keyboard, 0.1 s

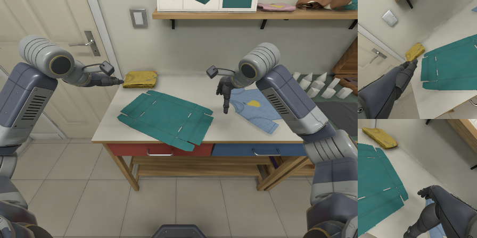R 175 356 446, 0 100 0, -1 0 100, 96, tips 15 -12 123, 21 106 124, 4 106 125, -13 107 122, -28 104 102. L -259 328 415, 0 100 1, -1 1 -100, 29, tips 56 -104 74, 26 -143 97, 5 -153 102, -17 -145 98, -39 -122 87. Base. Head 0 46. Camera 1315, 0 72 70, 100 0 0

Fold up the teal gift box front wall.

R> a8 f4 w4 q1 L> d7 f8 s8 i1 e1 x1 little 0 -1 -1
